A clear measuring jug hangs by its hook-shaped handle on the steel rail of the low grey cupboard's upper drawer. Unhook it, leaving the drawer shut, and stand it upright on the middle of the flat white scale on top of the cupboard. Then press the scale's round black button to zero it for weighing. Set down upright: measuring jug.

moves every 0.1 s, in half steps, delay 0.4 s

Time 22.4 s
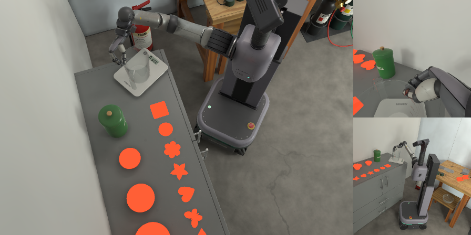C568 R436809436533569436410504457000t514531605i517545605m505544605r490539602e489831503

R502458498t499497500m499505500r500506499
R502430500
R504412504m499501500
R516406520498496500500e481446488
R532412541496492500500e490462495
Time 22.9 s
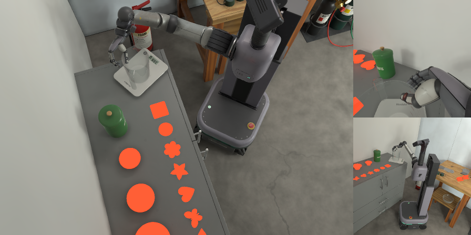C568 R436809436534569436410504457024t513521604i518558605m505557605r490557603e488830503

R554440567492486497500e503490508
R570468589490484495500e518516524
R581488600488482495500e529532535
R585500604488480495500e537538539
R583516602488480495500e546540546
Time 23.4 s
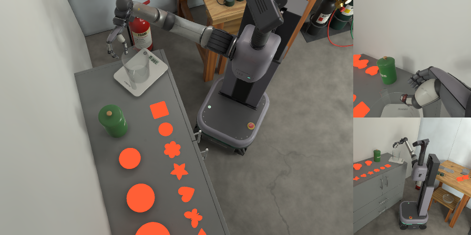C568 R438793439535569436411503455027t512519605i518559605m504559605r490560602e485821501

R576536593490480495500e561544556
R560564574490482495500e577548563
R542586552492484495500e578554553
R523602530494488497500e571562535
R513610513496490498500e561564518
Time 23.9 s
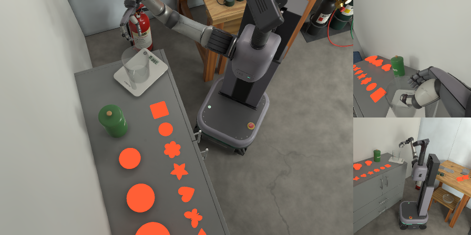C568 R453789458544562436417502445027t512519605i518559605m503559605r490560602e490827507

R506614505496492498500e554564505
R502614500496492498500e550560499
R502608500496494498500e545554496
R502600500496494500500e541546494
R502584500498496500500
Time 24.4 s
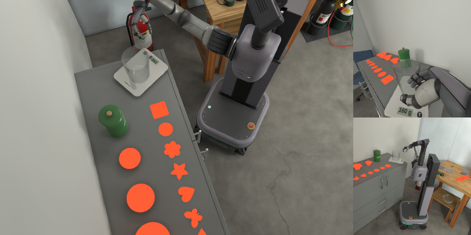C568 R462806470553558437423501436027t512519605i518559605m503559605r490560602e505838516

R502566498
R500552498
R500540498
R500526498
R502510498
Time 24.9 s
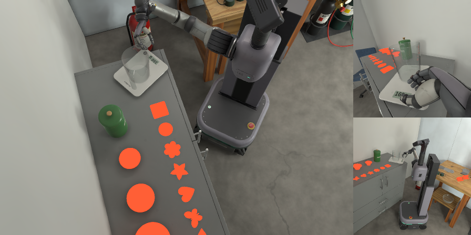C568 R462828470556555438426500433027t512519605i518559605m503559605r490560602e514849516

R502494498
R500480498
R500462498
R500452498r499499501
R502460498
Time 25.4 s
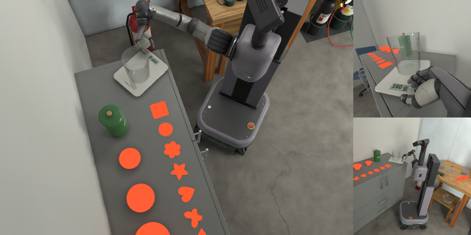C568 R462835470556555438426499433027t512519605i518559605m503559605r491560602e517852515

R502476496
hold
Rr500500499
hold
hold
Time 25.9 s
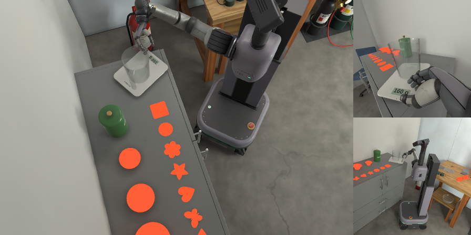C568 R462829470556555438426500433027t512519605i518559605m503559605r489559603e514850515

R499486506t500492500i500508500m500508500r500509500
R499472516t500483500i500517500m500515501r500516501
R495454528t500476500i500524500m500519501r500524500
R495440536t500477499i500523499m500523500r500522500
R494428544t500484498m500518499r500516499
R494422548m500511499
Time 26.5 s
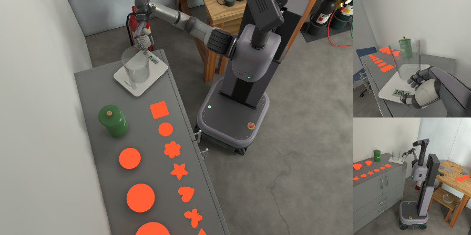C568 R462827470556555438426500433029t512518605i518560605m503560605r489560602e514849515

R494426546e474442516
R494436540e484440521
R495450530e490450517
R498462520
R499476510
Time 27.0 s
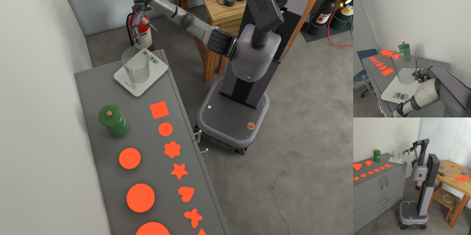C568 R461816478556555438426500433080t512491604i518589604m503589605r489589602e508842517

hold
hold
hold
hold
hold
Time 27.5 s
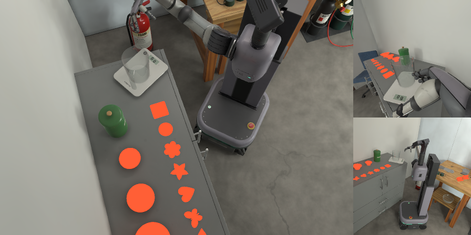C568 R460806485556555438426500433080t512490603i518589604m503589605r489589602e506833519

hold
hold
hold
hold
hold
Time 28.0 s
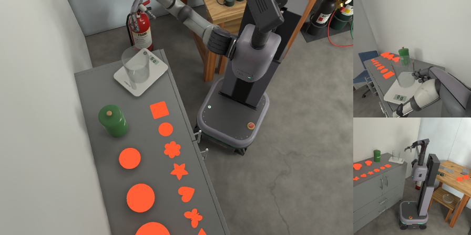C568 R460805485556555438426500433080t512490603i518589604m503589605r489589602e506833519

hold
hold
hold
hold
hold
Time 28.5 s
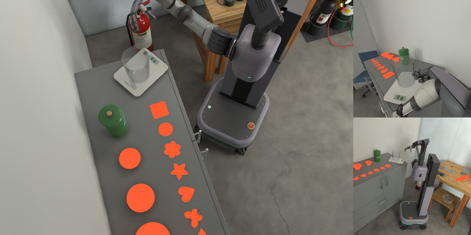C568 R460805485556555438426500433080t512490603i518589604m503589605r489589602e506833519

done
